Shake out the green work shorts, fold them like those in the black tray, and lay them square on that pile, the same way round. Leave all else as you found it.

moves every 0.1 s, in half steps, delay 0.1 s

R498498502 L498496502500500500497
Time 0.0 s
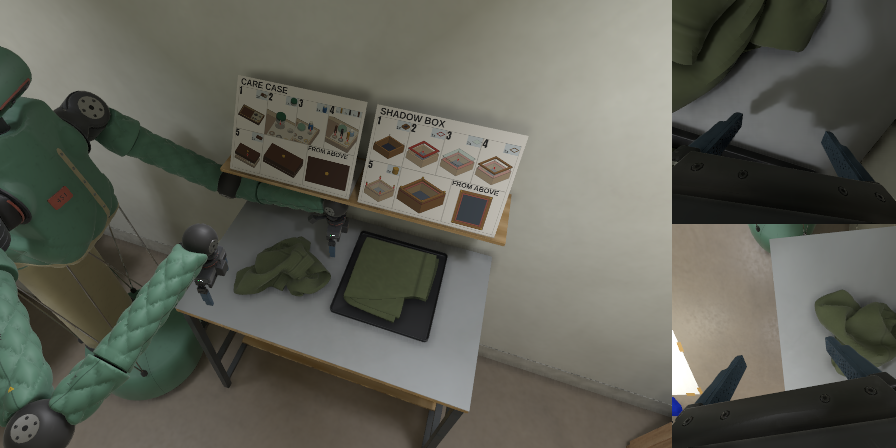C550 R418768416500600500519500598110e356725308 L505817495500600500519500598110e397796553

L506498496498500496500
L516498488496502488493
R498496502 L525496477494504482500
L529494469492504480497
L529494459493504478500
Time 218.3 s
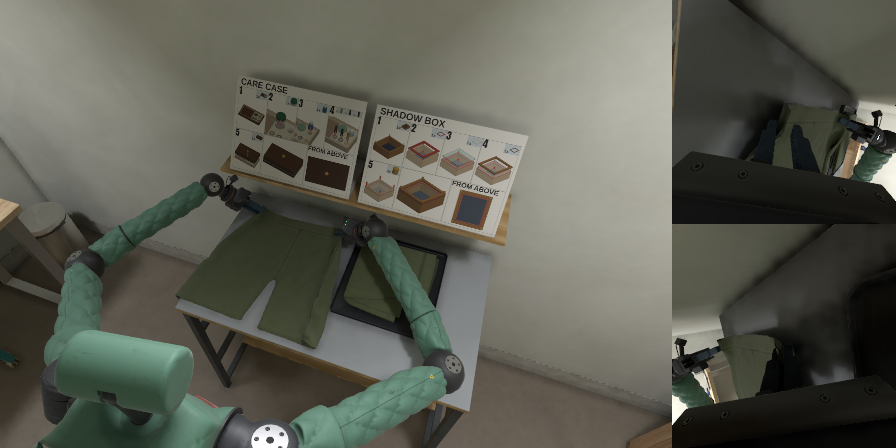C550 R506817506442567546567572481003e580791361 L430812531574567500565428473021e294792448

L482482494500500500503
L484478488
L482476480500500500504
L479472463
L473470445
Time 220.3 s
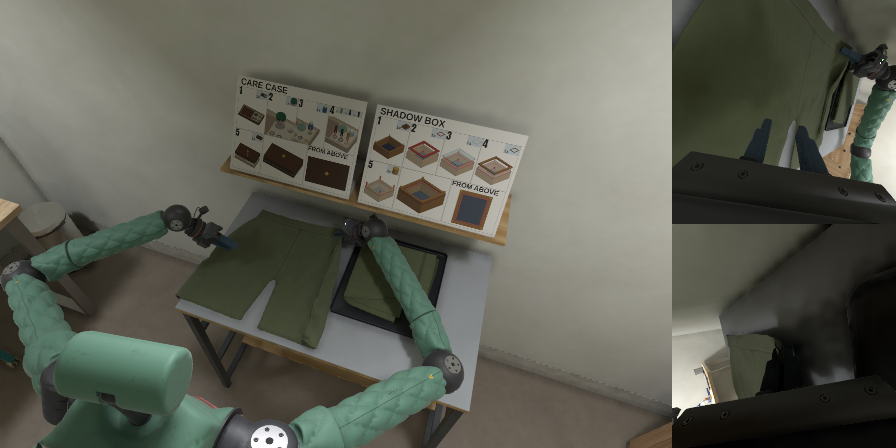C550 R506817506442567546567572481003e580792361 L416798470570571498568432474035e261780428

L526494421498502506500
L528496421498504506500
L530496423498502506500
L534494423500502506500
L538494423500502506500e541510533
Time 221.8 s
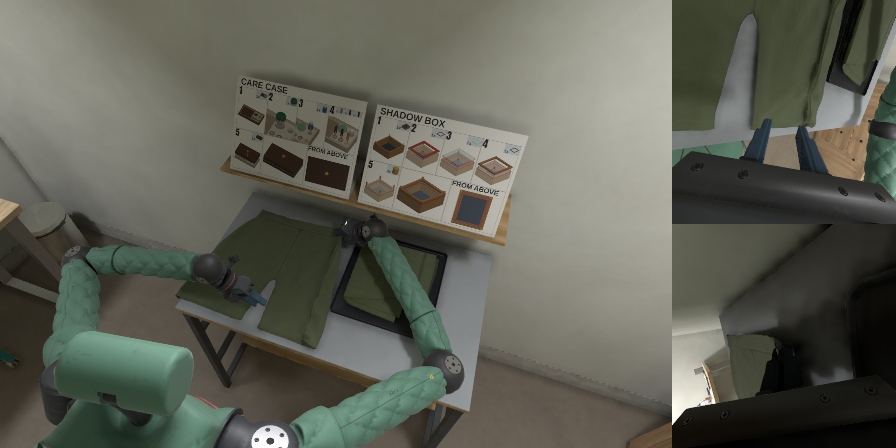C550 R506818506441567546567572481003e580792361 L448800417559580492576441473035e301790452

L563518450500502504500
L561518453500500504500
L561520457500500504500
L559520465
L547514475500502502500
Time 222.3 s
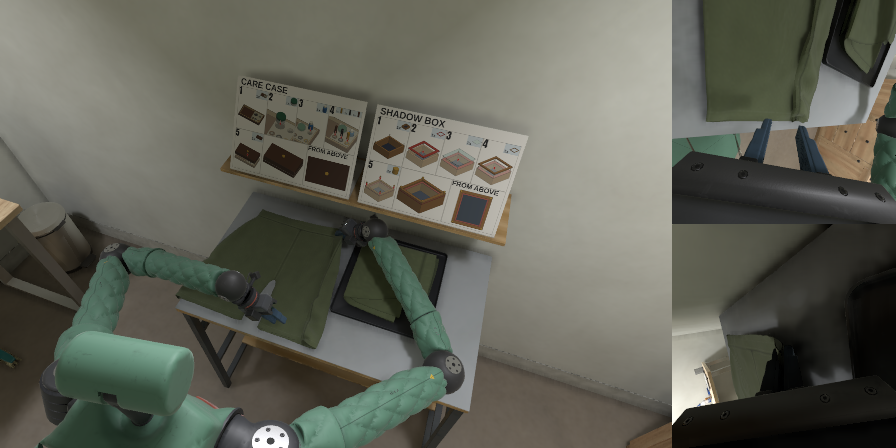C550 R506818506441567546567572481003e580792361 L466806405556583492578444472035e326796458

L532508483
L516502492
hold
hold
hold
L498498498
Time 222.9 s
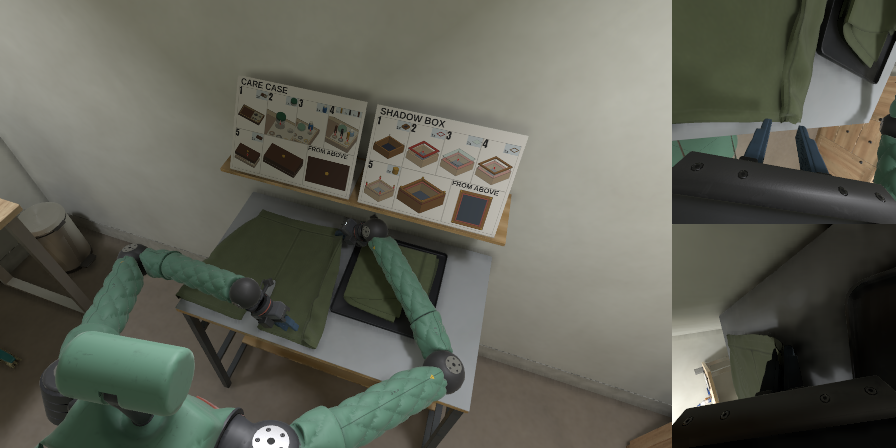C550 R506817506441567546567572481003e580792361 L471808403555583491578445472035e332798458

hold
L496498500
hold
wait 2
L500498498502500504500
L504500498502500510503
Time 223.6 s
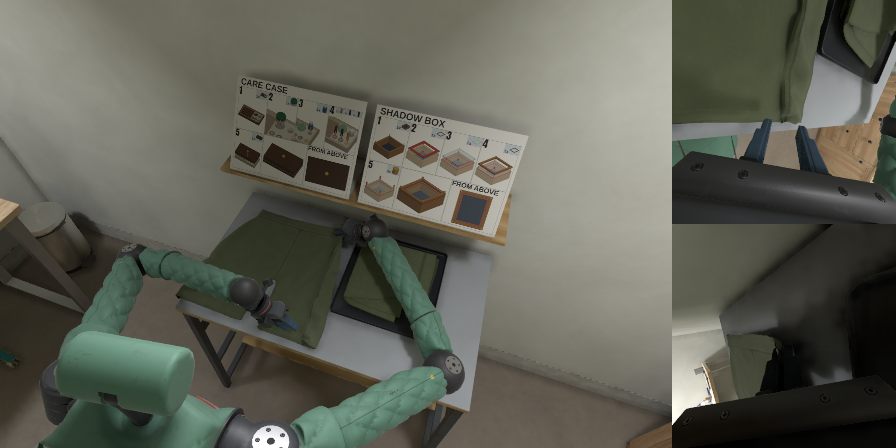C550 R506817506441567546567572481003e580792361 L470808403555583492579445471035e332797459

L510502498504500516500
L512504498504500520500
L514506496503500524500
L514508496503502526500
L514512496503502528500
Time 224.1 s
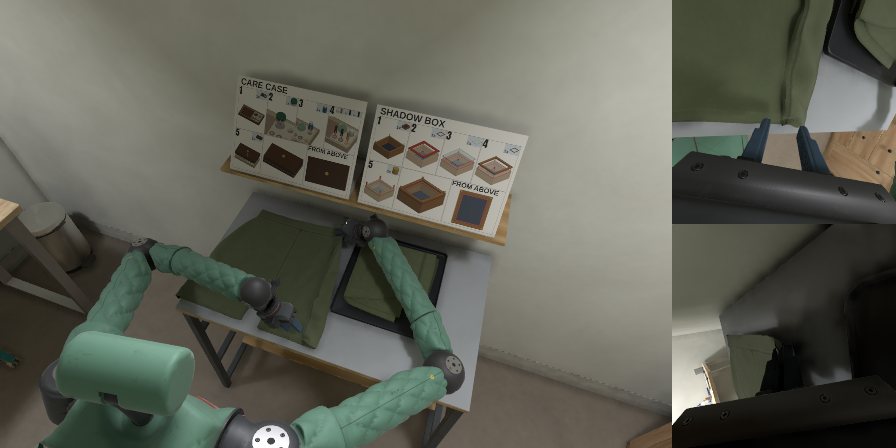C550 R506818506441567546567572481003e580792361 L474810403538592494587462470038e346791463

L514512496505500528500
L514514496505500526500
L512518496503502526500
L510522494503502524500
L508524494504500520500
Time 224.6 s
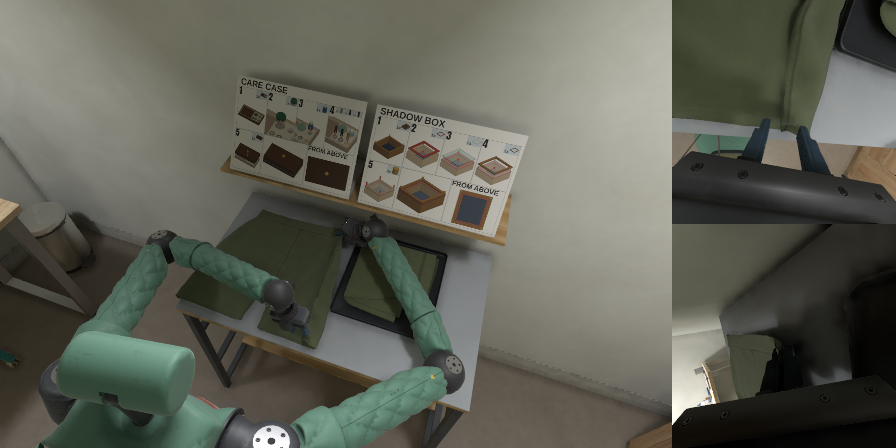C550 R506818506441567546567572481003e580792361 L478815402516599497593484468038e362785464

L506524494504500516500
L504524496502500514500
L502518498502500510500
L500512498
L500504498500500502500
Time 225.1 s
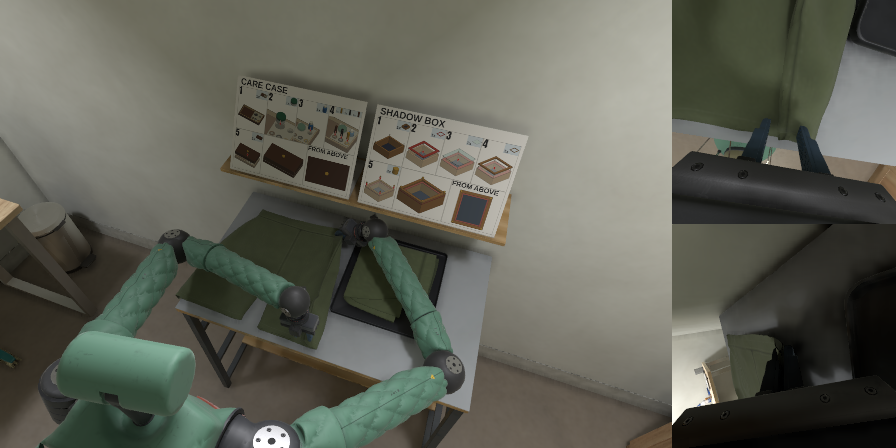C550 R506818506441567546567572481003e580792361 L479821402505600499594495468038e369784464

hold
hold
hold
L498498498500500498492
L500498498500500500490
L500500498500500500490
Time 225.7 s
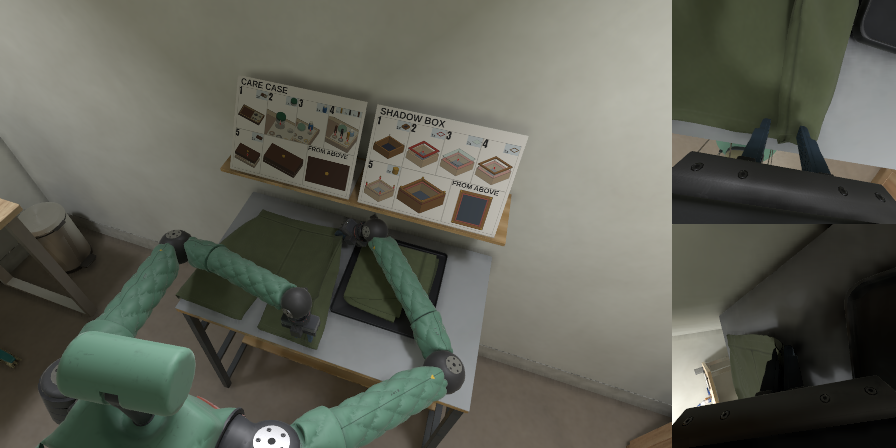C550 R506817506441567546567572481003e580792361 L480821401505600498594495468027e370785464

L500498498500500500495
L498498498
L498498498500500500493
hold
L500498498
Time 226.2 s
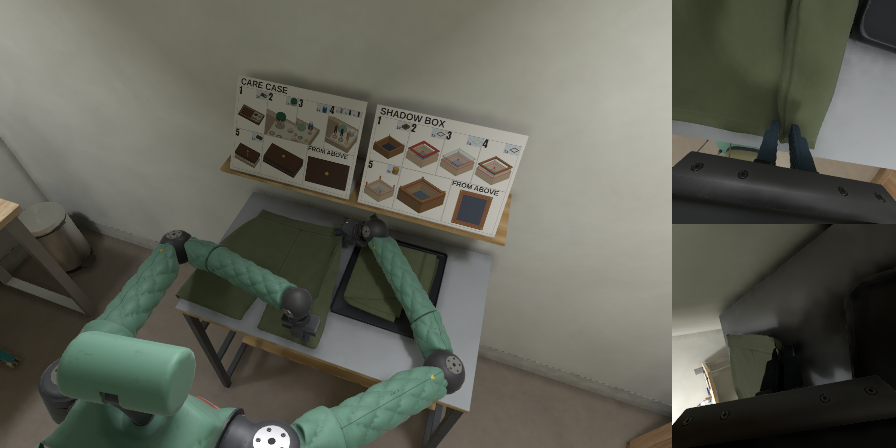C550 R506818506441567546567572481003e580792361 L480821401504600498594495468016e370785463

hold
L498498498500500500494
hold
L498498500500500498497
hold
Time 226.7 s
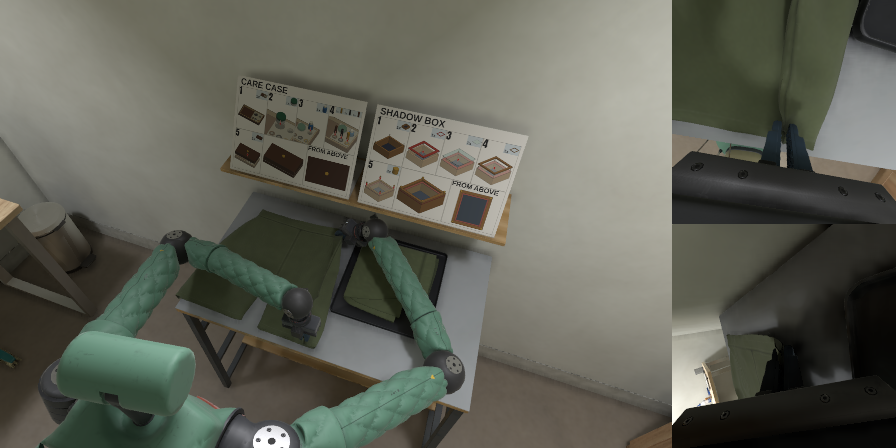C550 R506818506441567546567572481003e580792361 L480821401504600498594495468005e370785463

hold
L498500498
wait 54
R498492498502500498500 L498492500502500502500
R498488498506500494500 L498482502
R496482500510502490500 L496468504502500504500
